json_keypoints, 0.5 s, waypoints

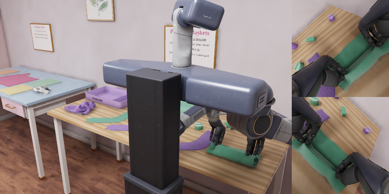R 527 -81 54, -38 1 -92, 90 23 -37, 0, tips 16 37 124, 21 51 126, 4 53 124, -13 47 121, -27 49 109. L 516 82 56, -37 -5 -93, -93 11 36, 0, tips 15 -41 124, 26 -51 126, 3 -55 125, -13 -47 121, -28 -49 110. Base. Camera -668 -458 751, 71 62 -32, 65 -76 -2
{"right": {"points": [572.6, -82.3, 165.3, 517.9, -83.4, 58.0, 535.9, -78.8, 50.7], "thumb": [16.3, 37.1, 124.2], "index": [21.4, 50.9, 125.7], "middle": [4.4, 52.6, 124.4], "ring": [-13.0, 47.0, 121.5], "little": [-27.3, 49.3, 109.0]}, "left": {"points": [560.8, 89.0, 167.6, 507.2, 83.6, 59.9, 525.7, 81.3, 52.7], "thumb": [15.0, -40.6, 123.8], "index": [26.4, -51.4, 126.1], "middle": [3.4, -54.9, 124.8], "ring": [-12.5, -47.2, 121.4], "little": [-27.8, -48.9, 109.6]}, "base": [0.0, 0.0, 0.000]}

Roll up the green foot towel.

{"right": {"points": [588.1, -82.5, 152.5, 528.6, -83.5, 47.8, 546.7, -78.9, 39.5], "thumb": [17.8, 59.4, 114.7], "index": [19.4, 37.1, 119.7], "middle": [4.6, 47.9, 122.1], "ring": [-12.9, 46.8, 121.4], "little": [-27.3, 49.5, 109.0]}, "left": {"points": [575.5, 90.7, 155.5, 517.8, 84.6, 49.9, 536.0, 82.3, 42.0], "thumb": [17.9, -61.7, 114.2], "index": [19.3, -36.9, 119.4], "middle": [4.1, -48.8, 122.1], "ring": [-12.6, -47.6, 121.4], "little": [-27.7, -49.3, 109.6]}, "base": [0.0, -0.1, 0.000]}
